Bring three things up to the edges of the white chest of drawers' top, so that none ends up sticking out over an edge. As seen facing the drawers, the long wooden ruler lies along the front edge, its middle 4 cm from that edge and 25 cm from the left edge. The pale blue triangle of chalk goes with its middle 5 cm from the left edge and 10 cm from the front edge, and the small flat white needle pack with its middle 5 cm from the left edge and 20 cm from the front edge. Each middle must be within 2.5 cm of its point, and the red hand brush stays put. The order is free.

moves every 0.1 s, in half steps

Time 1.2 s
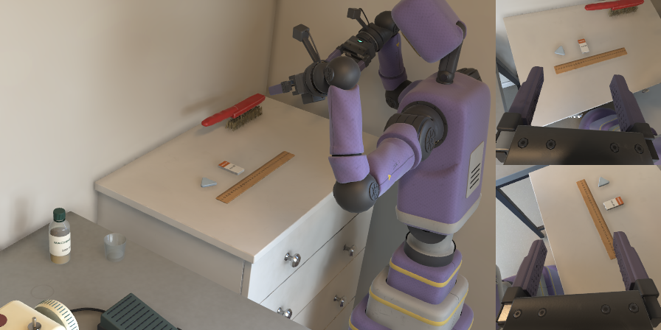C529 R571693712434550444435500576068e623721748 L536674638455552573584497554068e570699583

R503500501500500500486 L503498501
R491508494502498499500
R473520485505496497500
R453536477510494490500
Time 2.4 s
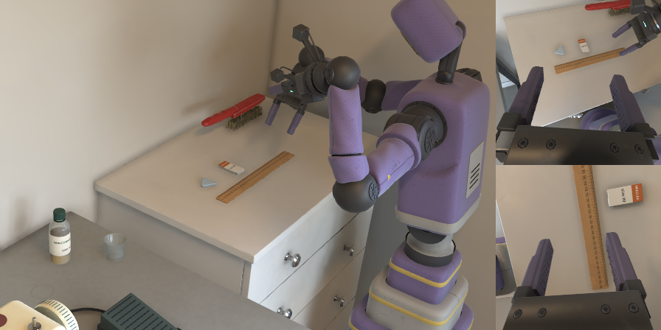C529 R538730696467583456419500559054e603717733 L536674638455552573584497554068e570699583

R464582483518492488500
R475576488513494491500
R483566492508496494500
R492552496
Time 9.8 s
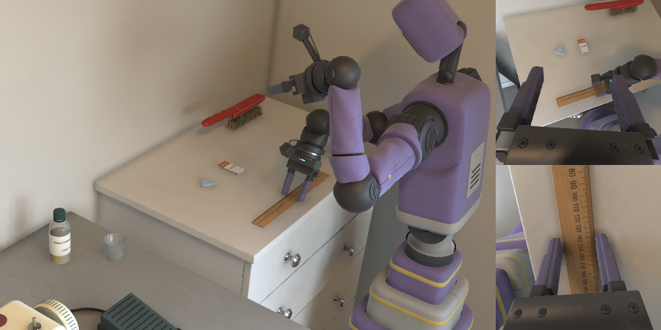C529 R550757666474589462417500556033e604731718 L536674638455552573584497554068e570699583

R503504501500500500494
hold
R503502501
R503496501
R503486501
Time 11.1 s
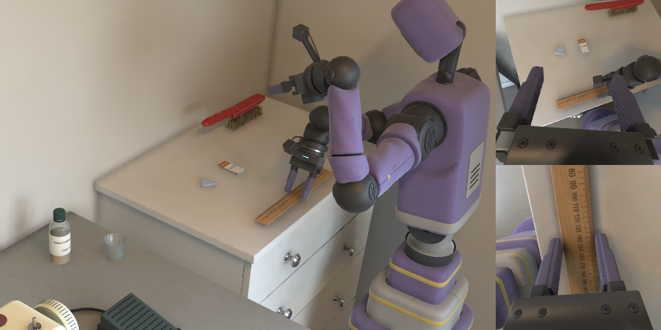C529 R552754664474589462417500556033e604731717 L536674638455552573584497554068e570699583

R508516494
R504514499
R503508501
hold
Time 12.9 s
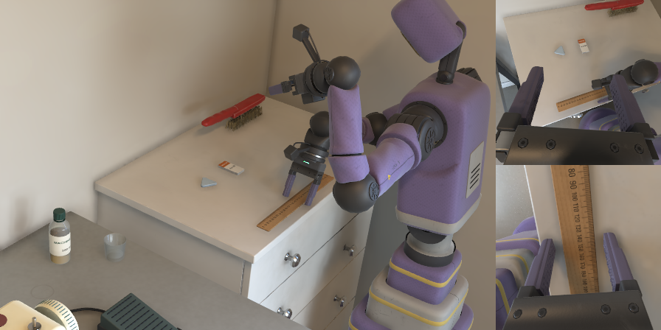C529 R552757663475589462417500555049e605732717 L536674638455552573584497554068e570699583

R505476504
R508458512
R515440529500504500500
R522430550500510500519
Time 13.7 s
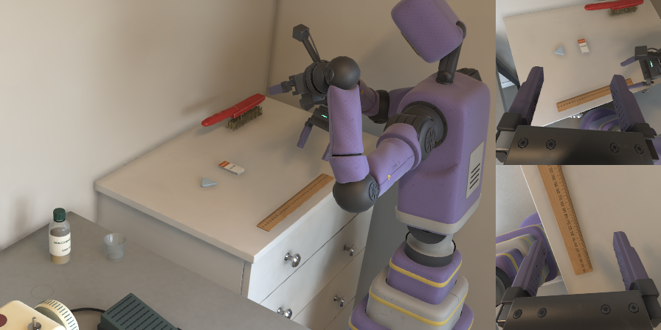C529 R561735686466588468430500572068e608724734 L536674638455552573584497554068e570699583

R532474580500524500500e541480557
R529480567500518500500e541480550
R524486554500512500500e536478543
R517490539500508500500e526484528
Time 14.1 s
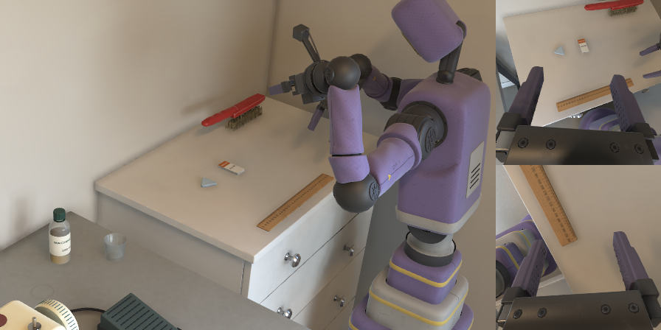C529 R567731700462588472440500580068e618719746 L536674638455552573584497554068e570699583

R509496520
hold
hold
hold
hold
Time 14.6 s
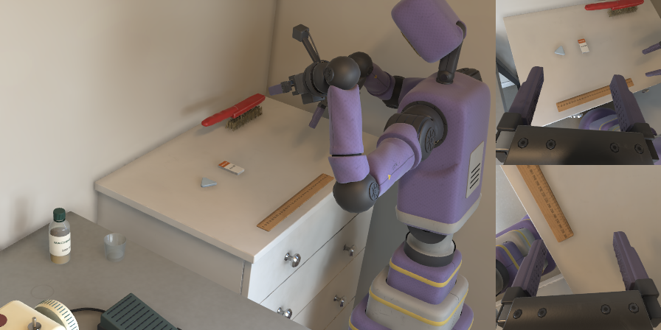C529 R567731701462588472440500580068e619719747 L536674638455552573584497554068e570699583

hold
hold
R503500501
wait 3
L499500498500498500500
L488506493502494496500
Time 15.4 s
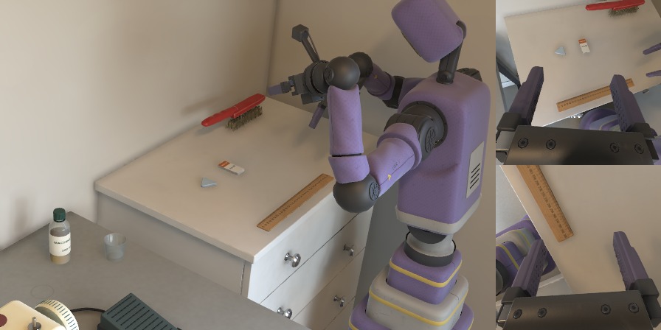C529 R567731701462588472440500580068e619719747 L535674637455552573583496555068e570699583

L470518484507488493500
L452532475509480489500e497530507
L437548468510474483500e493538512
L427568467510470479500e492546517
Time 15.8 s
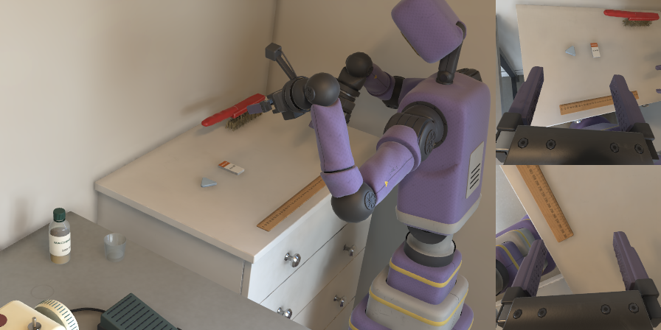C529 R567731701462588472440500580068e619719747 L522683631449552569573483567068e570706584

L422592473508468473500e489556527
L421614486506470469500e484560537
L424632506501474466500e479560548
L435642529494478466500e476558557
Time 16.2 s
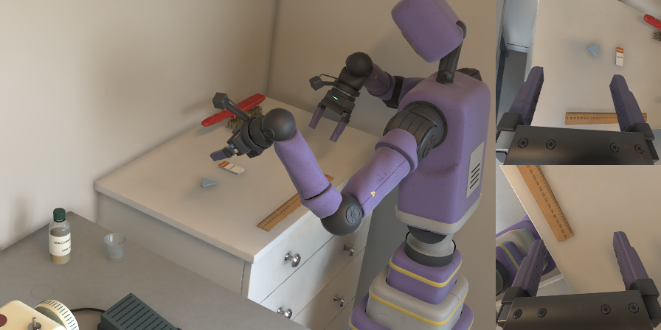C529 R567731701462588472440500580068e620719747 L505710630450563560551465579068e567719592

L449646556486484468500e474554568
L465638580479494473500e471544578
L479622597473502477500e470534583
L492600607470506484500e469524586
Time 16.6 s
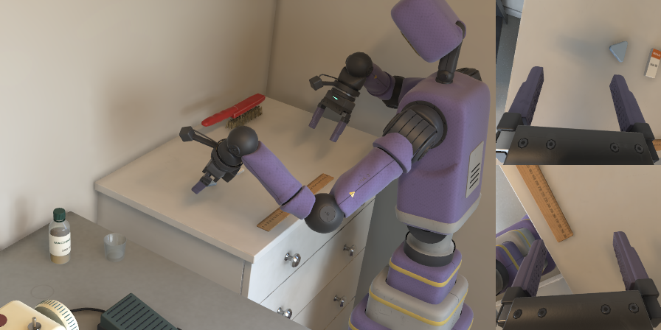C529 R567731701462588472440500580068e620719747 L497739649463581546542470586068e561729608

L500576607468510492500e473514586
L505554600467514501500e477506581
L507534589470514506500e482500573
L509518574475512510500
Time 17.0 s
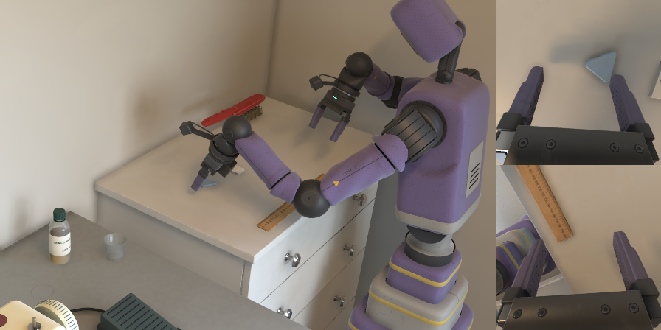C529 R567731701462588472440500580068e619719747 L497751670466589530550491586068e557731625

L507508556480510509500
L505502535487508506500
L504498517495504503500
L503498505
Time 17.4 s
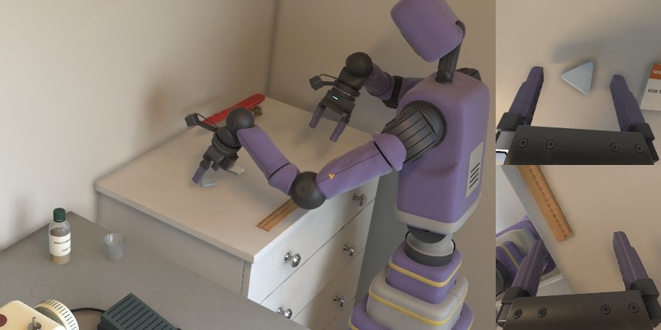C529 R567731701462588472440500580068e619719747 L498752676464590524554500584068e555730631

hold
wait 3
L504496499
L507496500
L506496498
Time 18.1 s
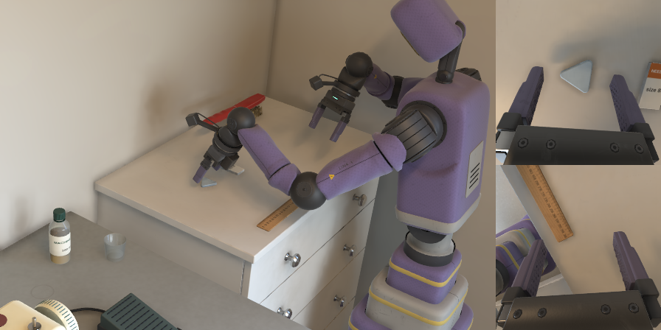C529 R567731701462588472440500580068e619719747 L498751676464590524554500584068e555730631

hold
hold
L503506501498500501489
L502514499
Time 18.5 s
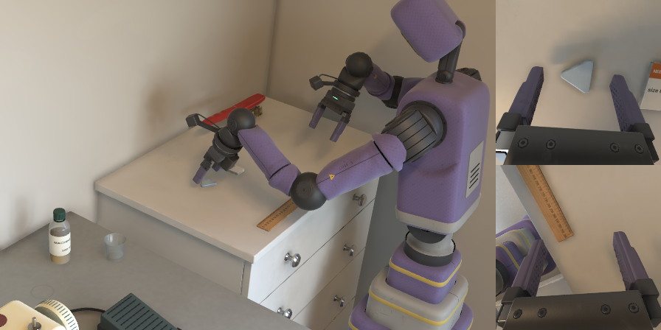C529 R567731701462588472440500580068e619719747 L498752676463590523554500584062e555730631

L502516499e498496497
L503514501e497494495
L502510499
L503510501
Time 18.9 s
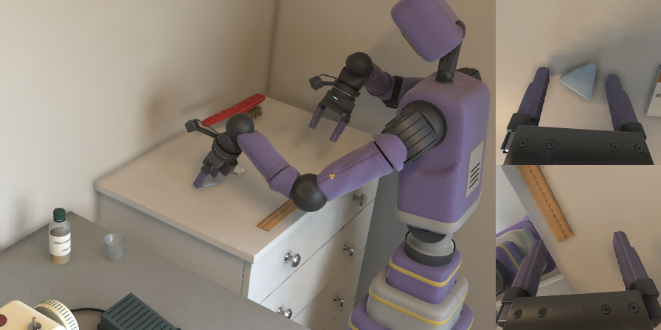C529 R567731701462588472440500580068e619719747 L498756676463590523554500584057e556730630

L503506501
L503504501
hold
hold
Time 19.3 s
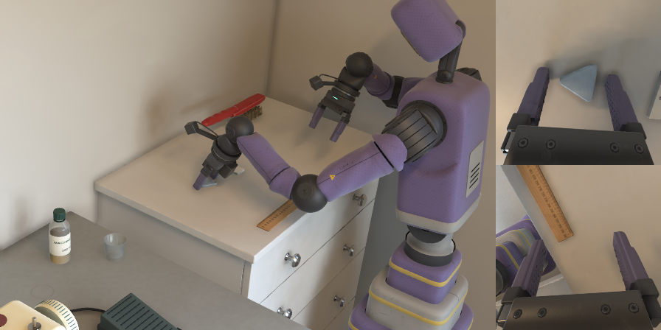C529 R567731701462588472440500580068e619719747 L498757676463590523554500584057e556731630

L504498499500500500477
hold
hold
hold
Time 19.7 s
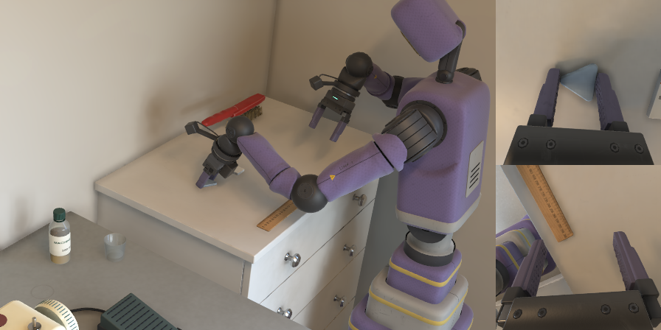C529 R567731701462588472440500580068e619719747 L498757676463590523554500584036e556731630

L502498499500500500495
hold
hold
L503492501
L504486499
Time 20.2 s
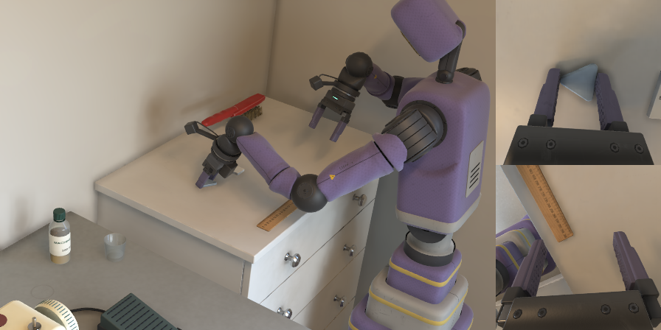C529 R567731701462588472440500580068e619719747 L498756676464590523554500584036e556730630

L504480499
L503474501e490486500
L503476501e488484496
L504482499e490486500
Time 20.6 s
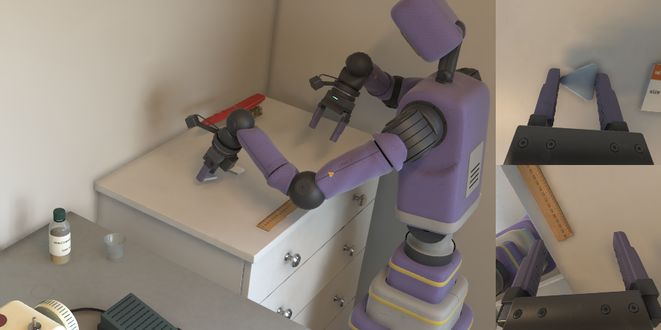C529 R567731701462588472440500580068e619719747 L498752676463590523554500584036e554728629

L504488499
hold
hold
hold
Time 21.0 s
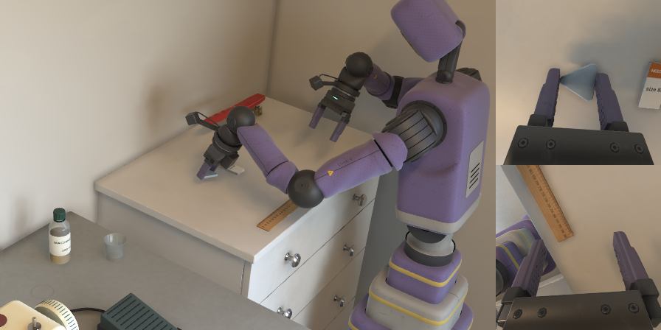C529 R567731701462588472440500580068e619719747 L498751676464590523554500584036e554727628

L509496474500498500500
L519494446500494500500
L528494420500486500500
L533494405500482500500
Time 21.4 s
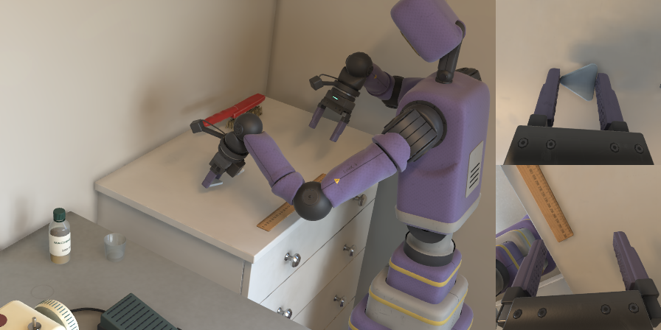C529 R567731701462588472440500580068e619719747 L502750663461590521548500588036e556729619

L534496397500480500500
L533498395499478498500
L531502404499480498500e544498436
L529506415499484498500e546502447
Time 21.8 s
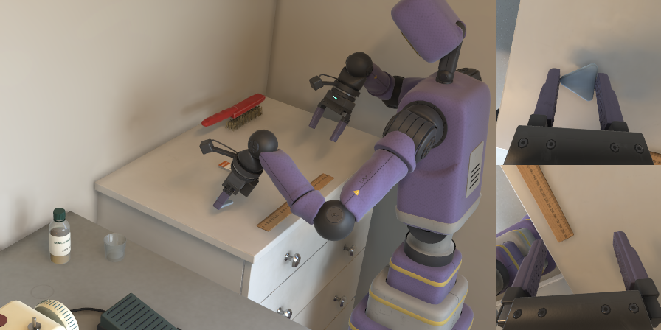C529 R567731701462588472440500580068e619719747 L508750642459590516535499594036e566728601

L527514429498490501500e542502459
L521522445498494501500
L512526465
L508524483499498498500
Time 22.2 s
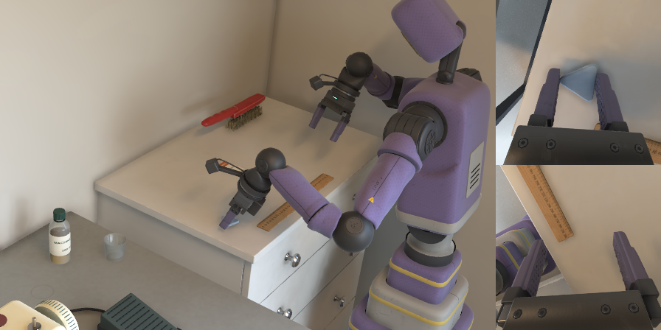C529 R567731701462588472440500580068e619719747 L511755631458590514531500595036e574729594

L504518492
L505510497
hold
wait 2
L503500501500500500516
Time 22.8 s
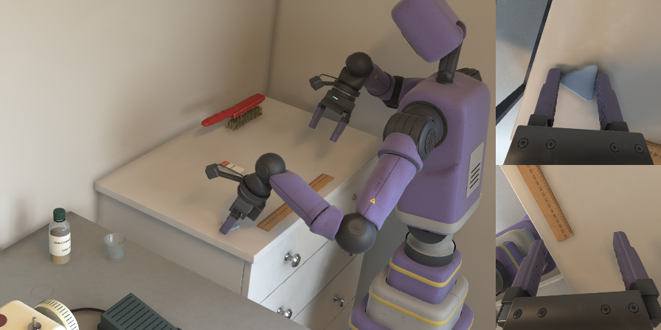C529 R567731701462588472440500580068e619719747 L512757631459590513531500595036e576730593

hold
hold
hold
hold
hold
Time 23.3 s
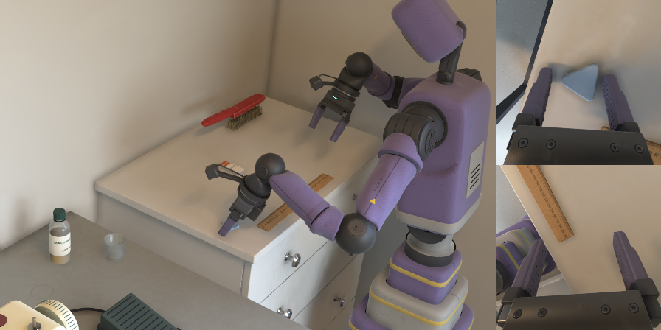C529 R567731701462588472440500580068e619719747 L512757630459590513531500595051e576730593

L502490506
L502474511
L503460529
L504456555501504502500
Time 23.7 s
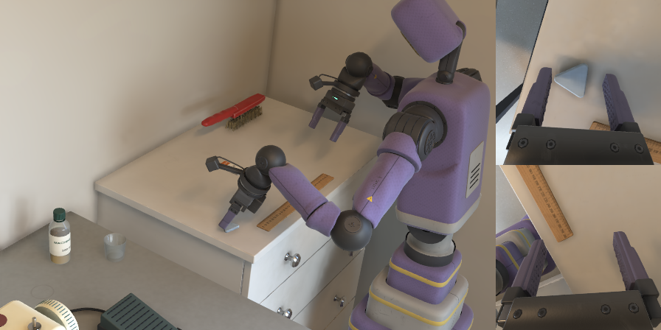C529 R567731701462588472441500580068e619719747 L512752634459590513531500595052e573729595

L503462580501508502500
L505472596501512502500e447502560
L505480603501516502500
L504488609501518502500e453498570
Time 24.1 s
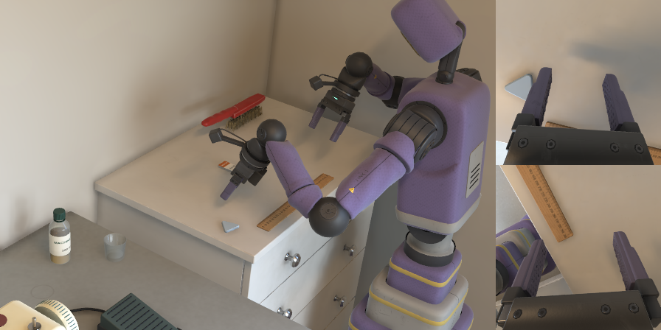C529 R567731701462588472440500580068e619719747 L512746654459590517539500592052e562728606

L505496610501518502500
L506502609503520501500e467498576
L506506605503518501500e472494572
L505510596501514502500
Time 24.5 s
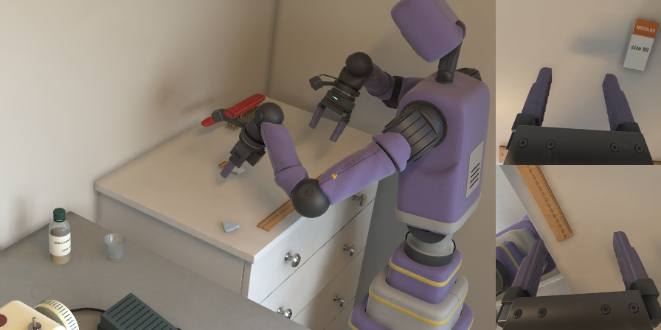C529 R567731701462588472440500580068e619719747 L512747677462590522551500586052e555727621

L505512586501512502500
L506512573503510501500
L505512557
L503512544501502502500
